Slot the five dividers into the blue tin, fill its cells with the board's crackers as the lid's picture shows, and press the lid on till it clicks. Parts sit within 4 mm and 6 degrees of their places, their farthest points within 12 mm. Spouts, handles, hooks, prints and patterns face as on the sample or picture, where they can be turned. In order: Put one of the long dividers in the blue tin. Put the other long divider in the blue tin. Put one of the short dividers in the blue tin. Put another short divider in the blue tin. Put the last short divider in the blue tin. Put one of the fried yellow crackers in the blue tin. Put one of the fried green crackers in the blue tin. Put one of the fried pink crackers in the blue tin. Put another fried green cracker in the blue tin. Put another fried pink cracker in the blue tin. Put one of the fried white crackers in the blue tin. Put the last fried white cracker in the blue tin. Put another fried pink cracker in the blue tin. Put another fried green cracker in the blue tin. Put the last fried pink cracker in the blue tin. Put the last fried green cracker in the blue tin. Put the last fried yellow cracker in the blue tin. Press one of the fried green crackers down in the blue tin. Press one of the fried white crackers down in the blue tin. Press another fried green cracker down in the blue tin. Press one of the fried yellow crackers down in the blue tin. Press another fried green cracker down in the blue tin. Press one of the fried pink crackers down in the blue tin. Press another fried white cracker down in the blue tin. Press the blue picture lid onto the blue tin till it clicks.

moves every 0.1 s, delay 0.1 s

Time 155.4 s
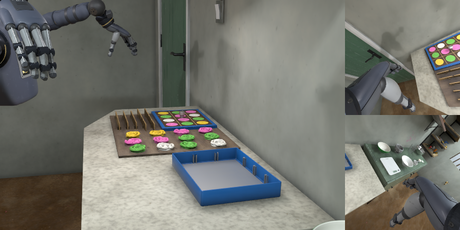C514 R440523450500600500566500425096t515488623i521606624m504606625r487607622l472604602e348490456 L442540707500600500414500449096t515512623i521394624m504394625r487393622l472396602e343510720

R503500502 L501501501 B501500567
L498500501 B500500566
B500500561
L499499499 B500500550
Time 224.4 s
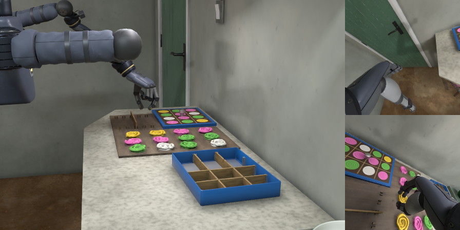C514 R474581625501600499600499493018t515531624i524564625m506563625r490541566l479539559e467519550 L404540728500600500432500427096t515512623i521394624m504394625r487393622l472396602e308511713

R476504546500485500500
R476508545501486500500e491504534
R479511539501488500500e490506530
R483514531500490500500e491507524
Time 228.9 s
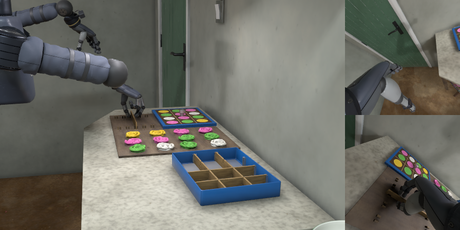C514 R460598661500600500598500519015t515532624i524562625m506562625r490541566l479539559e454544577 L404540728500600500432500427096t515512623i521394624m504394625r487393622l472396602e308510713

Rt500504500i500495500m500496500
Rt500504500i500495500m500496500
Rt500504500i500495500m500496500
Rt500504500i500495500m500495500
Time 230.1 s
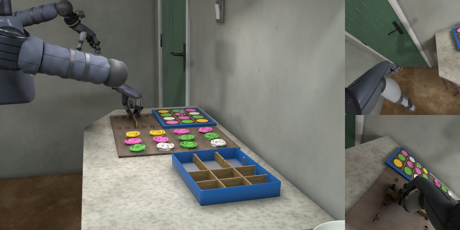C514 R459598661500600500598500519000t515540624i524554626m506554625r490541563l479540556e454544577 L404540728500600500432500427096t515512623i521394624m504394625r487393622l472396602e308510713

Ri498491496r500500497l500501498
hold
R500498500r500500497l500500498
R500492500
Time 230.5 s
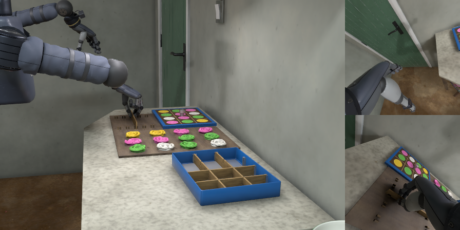C514 R460598661500600500598500519000t515540624i524554625m506554625r490541560l479541554e454544577 L404540728500600500432500427096t515512623i521394624m504394625r487393622l472396602e308510713

R500483499
R502471497500501500500t501516494r500501498l500501498
R505462492500503500500
R511463479500507500500e513475487
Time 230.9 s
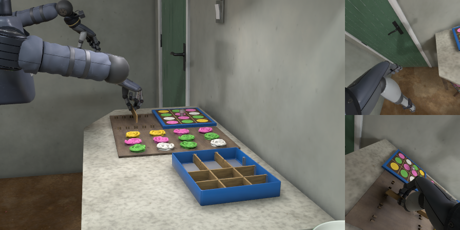C514 R460587660500600500598500517000t515540624i524554625m506554625r490541557l479541551e456539576 L404540728500600500432500427096t515512623i521394624m504394625r487393622l472396602e308510713

R519470464500511500500r499501499e518472476
R524481455499514500500e518482467
R525490451499515500500e515492466
R526496450499516500500e514488464
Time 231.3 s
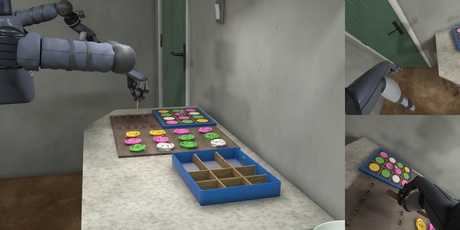C514 R470577642501600500600499498000t515540624i524554625m506554625r490542556l478541551e463531564 L404540728500600500432500427096t515512623i521394624m504394625r487393622l472396602e308510713

R526499451499516500500e513479462
R526500451499516501500e510479465
R526500450499516501500e508479465
R526500450499516500500e505484464
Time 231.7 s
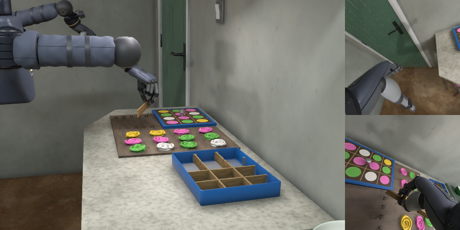C514 R481577620500600499597500474000t515540624i524554625m506554625r490542556l478541551e468522548 L404540728500600500432500427096t515512623i521394624m504394625r487393622l472396602e308510713

R526500451499515500500e503486464
R526500451499515501500e501487466
R526499451499516501500e499489466
R526500450499516500500e498496466 Le500501500
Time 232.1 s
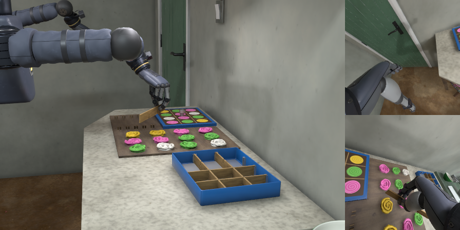C514 R492577599499600499588500452000t515540624i524554625m506554625r490542556l478541551e468517532 L404540728500600500432500427096t515512623i521394624m504394625r487393622l472396602e308511713

R526500450499516500500e497501468
R526499451499516500500e496501470
R526501450499516501500e495502472
R526500451499516500500e494501473
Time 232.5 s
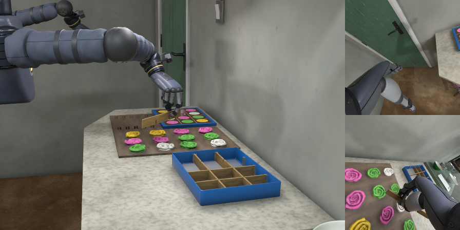C514 R503577577498600498574500433000t515540624i524554625m506554625r490542556l478541551e466517518 L404540728500600500432500427096t515512623i521394624m504394625r487393622l472396602e308509713

R526500451499515500500e493501474
R526500451500515500500e493500477
R526500450500516500500e493501479
R526500450499516501500e494500484
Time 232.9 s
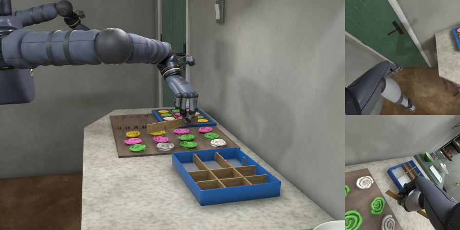C514 R515577556497600498556500417000t515540624i524554625m506554625r490542556l478541551e463518508 L404540728500600500432500427096t515512623i521394624m504394625r487393622l472396602e308510713

R526502451499516501500e495500488
R525505452500515500500
R525507453500515500500
R522512458499513500500
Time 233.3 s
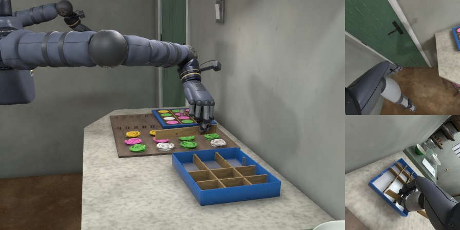C514 R526579534495600499535501406000t515540624i524554625m506554625r490542556l478541551e461519503 L404540728500600500432500427096t515512623i521394624m504394625r487393622l472396602e308510713

R517517467499511500500
R511517480499507500500
R505515491
R502508497500501499500
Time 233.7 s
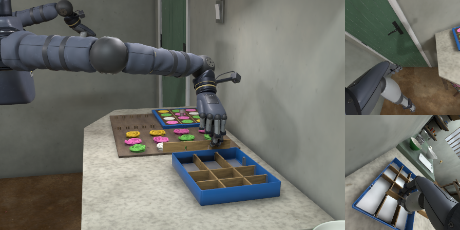C514 R531586525494600499525500403000t515540624i524553625m506554625r490542556l478541551e462523504 L404540728500600500432500427096t515512623i521394624m504394625r487393622l472396602e308510713

hold
hold
R499500500
hold
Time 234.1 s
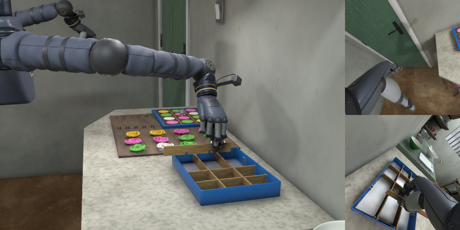C514 R531587524495600499524500403000t515540624i524553625m506554625r490542556l478541551e462524504 L404540728500600500432500427096t515512623i521394624m504394625r487393622l472396602e308510713

R501500500
R506500502499500500500
R512501504498500500500
R517502505497501501500
R520502506497502501500e509501532
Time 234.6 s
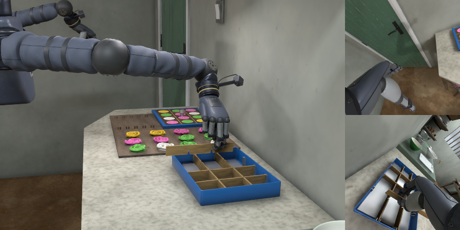C514 R535587525495600497524498403000t515540624i524553625m506554625r490542556l478541551e464525510 L404540728500600500432500427096t515512623i521394624m504394625r487393622l472396602e308510713

R518502506 Le500499500
R513501504498501500500
R506501501
hold
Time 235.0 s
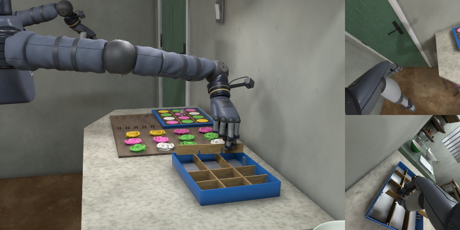C514 R541588527493600494522496403000t515540624i524553625m506554625r490542556l478541551e467526521 L404540728500600500432500427096t515512623i521394624m504394625r487393622l472396602e308510713

hold
R500499500
R500500500
R500503500500499498500
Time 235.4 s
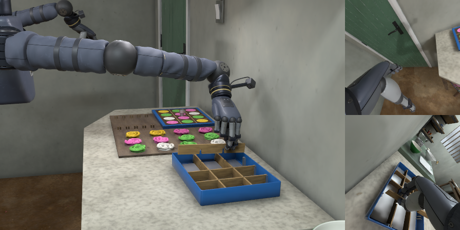C514 R541588527494600494522495403000t515540624i524553625m506554625r490542556l478541551e467526521 L404540728500600500432500427096t515512623i521394624m504394625r487393622l472396602e308510713

R500506500501499498500
R500506499
R501506499500500499500
R502505501500500499500
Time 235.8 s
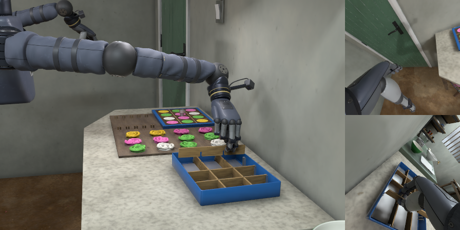C514 R542590527496600495523496403000t515540624i524553625m506554625r490542556l478541551e466527519 L404540728500600500432500427096t515512623i521394624m504394625r487393622l472396602e308510713

R501504501501500498500
R500502500501500497500
R499502499501500497500t501515494i498492497m500492496r500501499
R499503500501500498500
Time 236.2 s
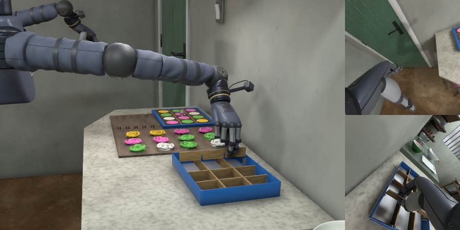C514 R542592527499600495523496403000t515540624i524553625m506554625r490542556l478541551e466527518 L404540728500600500432500427096t515512623i521394624m504394625r487393622l472396602e308510713

R500505500
R500506500500500499500
R499506500
hold
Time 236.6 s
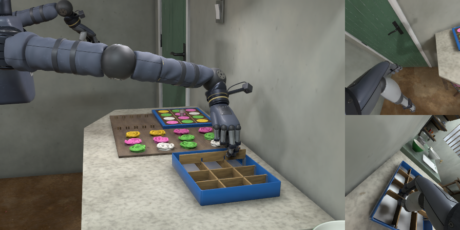C514 R542594527501600496523496403000t515540624i524554625m507554625r490543556l478541551e466529517 L404540728500600500432500427096t515512623i521394624m504394625r487393622l472396602e308510713

hold
hold
R500505499
R500510499500500501500
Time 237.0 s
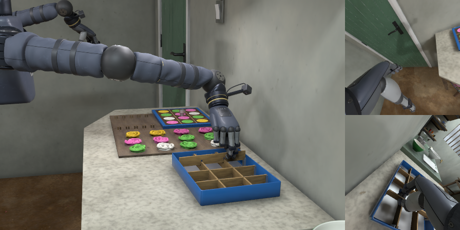C514 R542595527501600496522496403000t515540624i524554625m507554625r490543556l478541551e466529517 L404540728500600500432500427096t515512623i521394624m504394625r487393622l472396602e308510713

R500513500
R500512500500500501500
R500507500
Rt501512496i499494498m499494497
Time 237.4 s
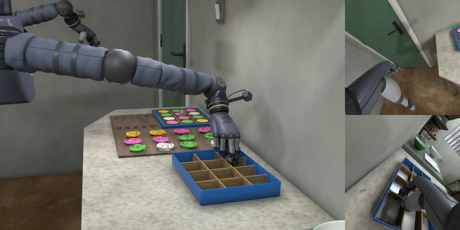C514 R542600527500600496522496403000t515540624i524553625m507554625r490543556l478541551e466532519 L404540728500600500432500427096t515512623i521394624m504394625r487393622l472396602e308510713

Rt500504499i500498499m500498499
Rt500499500i500501500m500501500
Rt500498500i500502500m500502500
Rt500497500i500503500m500503500
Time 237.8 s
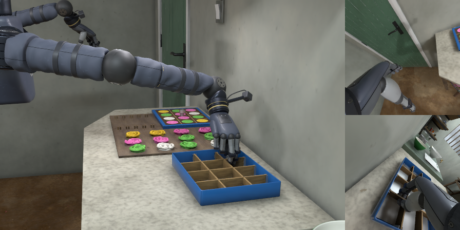C514 R542600527500600496523496403002t515538624i524555626m507555625r490543556l478541551e466532519 L404540728500600500432500427096t515512623i521394624m504394625r487393622l472396602e308510713

Rt500496500i500504500m500504500
Rt500493500i500508500m500508500r500500503l500500503
Rr500499503l500499503
Rr500498507l501498506
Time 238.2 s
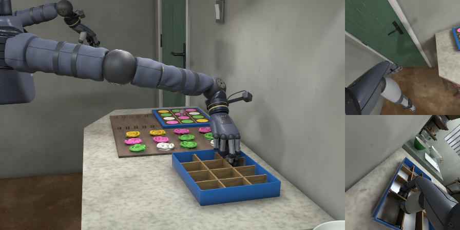C514 R542600527500600496522496403015t514532624i524562625m507562625r490542558l478541553e466532519 L404540728500600500432500427096t515512623i521394624m504394625r487393622l472396602e308510713

Rr500499503l500499504
Rl500500503
Rr500500502l500500502
hold
hold
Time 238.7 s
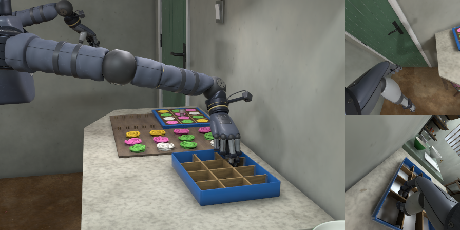C514 R542600527500600496522496403019t515530624i524564625m507564625r490541563l478540558e466532519 L404540728500600500432500427096t515512623i521394624m504394625r487393622l472396602e308510713

R500493500r500500502l501500501
R499484501r500500502
R495476507500497500500m500499500e499483490
R489472515500494500500r500499501l500499501e498480486
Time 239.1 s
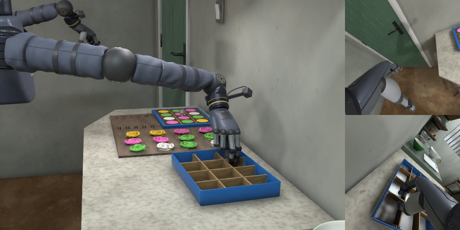C514 R541594528500600496524496403019t515530624i524564625m507564625r490541565l479540559e466528517 L404540728500600500432500427096t515512623i521394624m504394625r487393622l472396602e308510713

R480476527500490500500e496483483
R474483537500486500500e497487487
R471491542500483501500e497491490
R470495543501483501500e498494495
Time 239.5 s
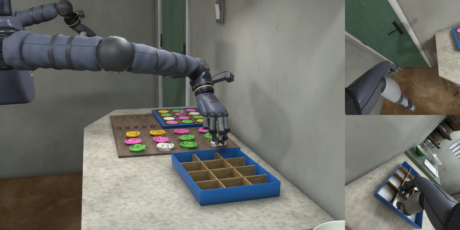C514 R531586543501600496543496410018t515530624i524564625m507563625r490540566l478539560e464522511 L404540728500600500432500427096t515512623i521394624m504394625r487393622l472396602e308510713

R469499543501483501500e500498500
R470499544501483501500e500497502
R470500544501483501500e502498507
R470500543501483501500e503498510
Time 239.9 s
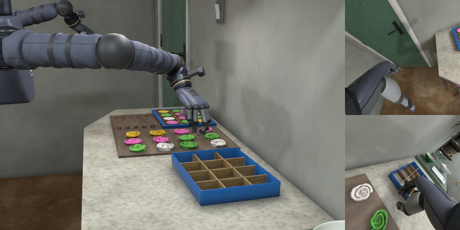C514 R518586562501600497564497423018t515530624i524564625m507563625r490540566l478539560e465521512 L404540728500600500432500427096t515512623i521394624m504394625r487393622l472396602e308510713

R470500543501483501500e503498511
R470501543501483501500e504500515
R469501543501483501500e504501517
R469501543501483501500e504499519
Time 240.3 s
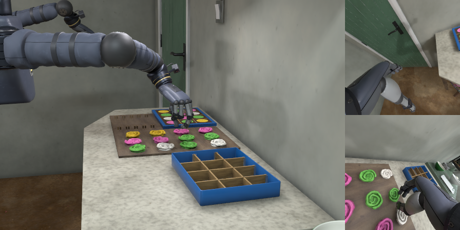C514 R504586580501600498582499442018t515530624i524564625m507563625r490540566l478539560e466521519 L404540728500600500432500427096t515512623i521394624m504394625r487393622l472396602e308510713

R470502543501483500500
R471503542501483500500
R474505538500485501500
R479506531500488501500
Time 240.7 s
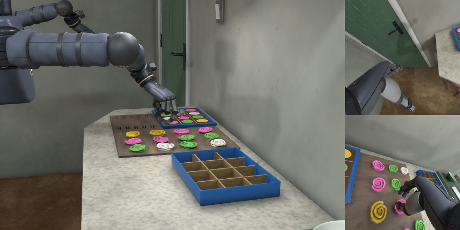C514 R492587598501600499593499464018t515530624i524564625m507563625r490540566l478539560e468522529 L404540728500600500432500427096t515512623i521394624m504394625r487393622l472396602e308510713

R485508521501492501500e501502515
R491508512501495501500
R496505505
R499502501500499500500
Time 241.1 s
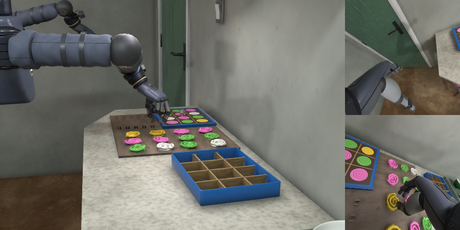C514 R487590605500600500596500472018t515530624i524564625m507563625r490540566l478539560e468523534 L404540728500600500432500427096t515512623i521394624m504394625r487393622l472396602e308510713

hold
hold
Rt501499500i500502500
Rt500490502i499512503m499494496
Rt500475502i498527502m498482477
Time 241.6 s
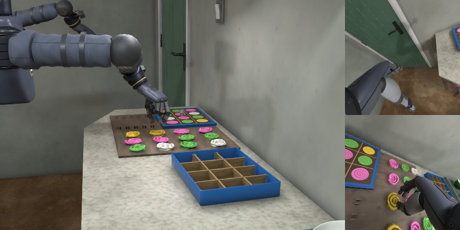C514 R487590605500600500596500473021t515528625i524567626m506562624r490540566l478539560e468523533 L404540728500600500432500427096t515512623i521394624m504394625r487393622l472396602e308510713

Rt500466500i495533499m499481461
Rt500467497i492529496m500489458
hold
Rm501500489
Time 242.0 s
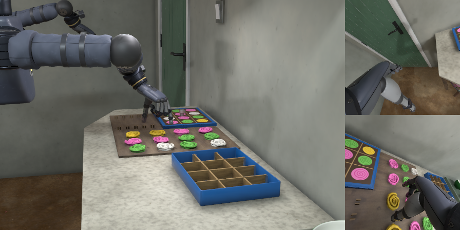C514 R487590605500600500596500473070t515489623i516604624m506544577r490540566l478539560e468523533 L404540728500600500432500427096t515512623i521394624m504394625r487393622l472396602e308510713

Ri499502499m501500496
Rm500500498
hold
hold
R500503500t500511502i499488502
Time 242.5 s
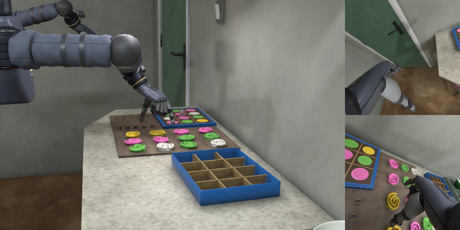C514 R487590605500600500596500473072t515488623i516605624m506544574r490540566l478539560e468523533 L404540728500600500432500427096t515512623i521394624m504394625r487393622l472396602e308510713

R500507500t500517502i499482502
R500511500t500515501
R500512500t500509500i500495500
R500514500t500502500i500498500
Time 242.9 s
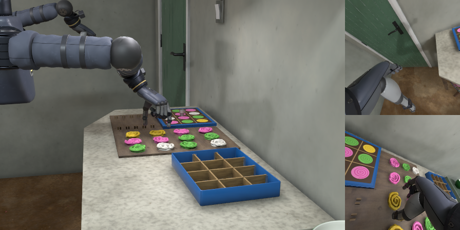C514 R487594605500600500596500473046t515504625i515588626m506544574r490540566l478539560e468525534 L404540728500600500432500427096t515512623i521394624m504394625r487393622l472396602e308510713

R500516500t500502500i500497500
R500515500501500499500t501506500i501492500m500500498r500501499l500501498
R500511499t500501500i500499500m501500500r500500501l501500500
R500506499t500506500i500495500m500500499r500500499l501500499
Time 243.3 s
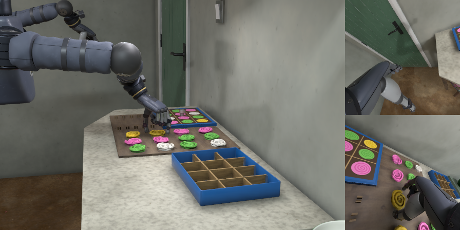C514 R487600605500600500596500473040t515508625i515583626m506544573r490540565l478539559e468529534 L404540728500600500432500427096t515512623i521394624m504394625r487393622l472396602e308510713

Rt500498500i500504500m500500501r500500501l500500501
hold
Rt500501500i500496500
Ri500496500
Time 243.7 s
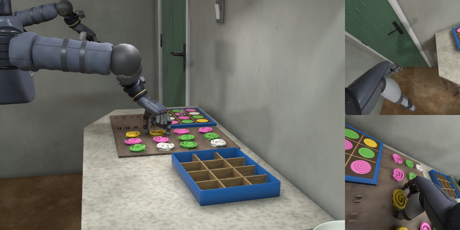C514 R487601605501600500596500473042t515508625i515585626m506544574r490540566l478539560e468529534 L404540728500600500432500427096t515512623i521394624m504394625r487393622l472396602e308510713

Ri500496500
Rt500503500i500495500
hold
Rt500503500i500495500
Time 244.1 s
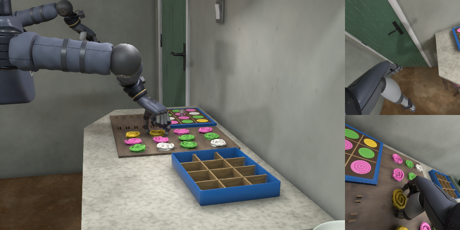C514 R487601605501600500596500473035t515511625i515579626m506544574r490540566l478539560e468529534 L404540728500600500432500427096t515512623i521394624m504394625r487393622l472396602e308510713

Rt500500499i500498500
Rt500505499i500494499m500500499r500500499l501500499
Rt500509499i501490498m500500497r500500497l501500497
Rt500511499i501489498
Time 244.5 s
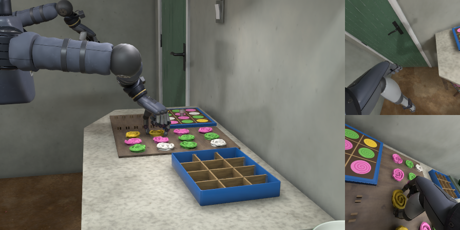C514 R487601605501600500596500473034t515511624i515576625m506544573r490540565l479539559e468529534 L404540728500600500432500427096t515512623i521394624m504394625r487393622l472396602e308510713

Rt501513499i502488498m500500497r500500497l501500497
Rt501514499i501489499m500500497r500500497l501500497
Rm500500497
Rt501513499m500500497r500500497l500500498
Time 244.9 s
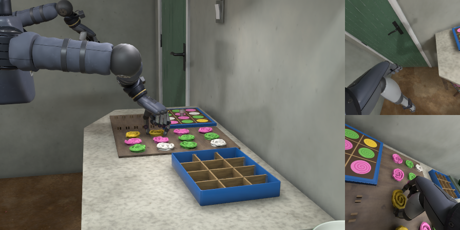C514 R487601605501600500596500473032t515513624i515576625m506544569r490540561l479539555e468529534 L404540728500600500432500427096t515512623i521394624m504394625r487393622l472396602e308510713

Rt501512499i501488498m500500497r500500497l500500498
R500499500
R500493500m500500497r500501497l500501498
R500485499e501488497
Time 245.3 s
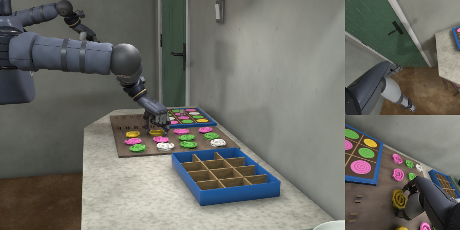C514 R487600605501600500596500473032t515513624i515576625m506544566r490540558l479540553e468529534 L404540728500600500432500427096t515512623i521394624m504394625r487393622l472396602e308510713

R502476493
R505471484501500501500m500501498r499501499l500501499
R509474470502499501500
R512481458503499501500
